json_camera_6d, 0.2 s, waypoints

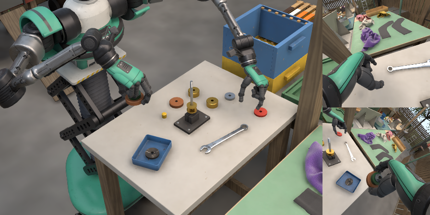R -80 -32 1330, 6 76 65, 94 18 -29, 50, tips 15 13 125, 24 78 125, 6 78 126, -10 43 56, -22 42 51. L 328 -18 1620, -21 91 36, -74 -39 54, 38, tips 15 -11 124, 15 -83 125, 7 -44 74, -10 -40 66, -21 -39 59. Base. Camera 1941, -6 -76 -64
{"right": {"position": [-0.080, -0.032, 1.330], "rotation": [0.339, -0.624, 0.704, 0.939, 0.180, -0.293], "gripper": 0.050, "thumb": [0.015, 0.013, 0.125], "index": [0.024, 0.078, 0.125], "middle": [0.006, 0.078, 0.126], "ring": [-0.010, 0.043, 0.056], "little": [-0.022, 0.042, 0.051]}, "left": {"position": [0.328, -0.018, 1.620], "rotation": [-0.633, 0.152, -0.759, -0.744, -0.389, 0.543], "gripper": 0.038, "thumb": [0.015, -0.011, 0.124], "index": [0.015, -0.083, 0.125], "middle": [0.007, -0.044, 0.074], "ring": [-0.010, -0.040, 0.066], "little": [-0.021, -0.039, 0.059]}, "base": [0.000, 0.000, 0.000]}

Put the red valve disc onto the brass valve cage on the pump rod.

{"right": {"position": [-0.080, -0.032, 1.330], "rotation": [0.340, -0.624, 0.704, 0.939, 0.180, -0.293], "gripper": 0.035, "thumb": [0.016, 0.032, 0.122], "index": [0.023, 0.069, 0.124], "middle": [0.006, 0.067, 0.123], "ring": [-0.010, 0.044, 0.055], "little": [-0.022, 0.042, 0.051]}, "left": {"position": [0.368, -0.024, 1.641], "rotation": [-0.563, 0.160, -0.811, -0.800, -0.351, 0.486], "gripper": 0.038, "thumb": [0.014, -0.011, 0.124], "index": [0.015, -0.083, 0.125], "middle": [0.007, -0.044, 0.074], "ring": [-0.010, -0.040, 0.066], "little": [-0.021, -0.039, 0.059]}, "base": [0.000, 0.000, 0.000]}
